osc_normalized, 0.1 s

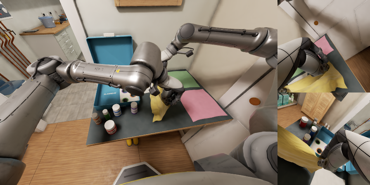R 553 -208 212, 0 3 -100, 3 100 3, 0, tips 16 33 134, 19 49 134, 7 49 135, -12 52 131. L 359 -202 211, 1 -2 -100, 4 100 -2, 0, tips 18 -45 132, 25 -60 135, 6 -49 133, -12 -52 132. Base. Head -12 46. Camera 135 -19 541, 68 -14 -72, -20 -98 0

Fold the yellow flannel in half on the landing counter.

[0.000, 0.053, 0.062, 0.000, 0.000, 0.000, 1.00, 0.000, 0.000, 0.000, 0.000, 0.000, 0.000, 0.000, 0.000, 0.000, 0.000, 0.000, 0.000, 0.002, 0.049, 0.062, 0.000, 0.000, 0.000, 1.00, 0.000, 0.000, 0.000, 0.000, 0.000, 0.000, 0.000, 0.000, 0.000, 0.000, 0.000, 0.000, 0.000, 0.000, 0.000, 0.000, 0.000]
